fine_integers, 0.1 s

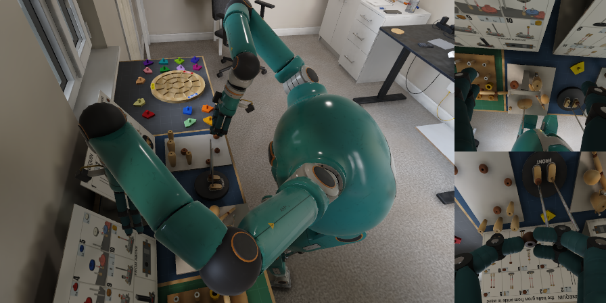R 367 5 250, 35 9 -93, -25 97 1, 10, tips 0 -16 129, 12 11 130, -12 11 131. L 499 322 289, 0 0 -100, 36 -93 0, 126, tips 0 75 145, 12 -74 147, -12 -74 147. Base. Camera 258 621 822, 7 -68 -73, -99 -14 4
36672,525,25011,-3413,27520,732,950,0,-1565,12920,1152,1130,13002,-1151,1061,13062,49945,32175,28888,-30858,-5699,-22,12610,0,7514,14545,1151,-7405,14655,-1152,-7405,14655,0,0,0

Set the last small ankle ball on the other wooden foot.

36437,5106,26082,-338,27579,229,589,0,-1401,12818,1151,1001,12922,-1152,864,12946,49933,32196,28896,-30870,-5701,-27,12610,0,7514,14544,1152,-7405,14655,-1152,-7405,14655,-27,13,0
